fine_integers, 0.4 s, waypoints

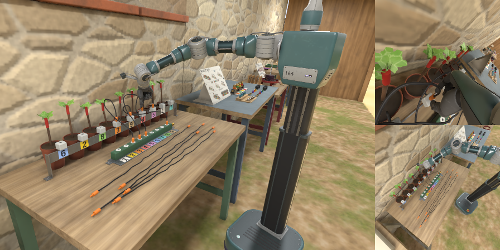R 387 -706 173, 4 -3 -100, -71 -71 -1, 11, tips 15 29 124, 15 65 125, 7 44 72, -10 41 64, -22 39 57. Base. Camera 1121 339 558, -68 -63 -37, -69 72 6
38708,-70635,17277,28908,-12020,759,1055,1476,2864,12424,1534,6478,12518,658,4359,7181,-997,4073,6370,-2159,3925,5723,0,0,0

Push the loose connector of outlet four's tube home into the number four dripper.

38521,-70654,17255,28873,-11988,788,947,1428,2898,12445,1524,6542,12537,657,4330,7318,-996,4039,6613,-2074,3953,5940,15,9,-4
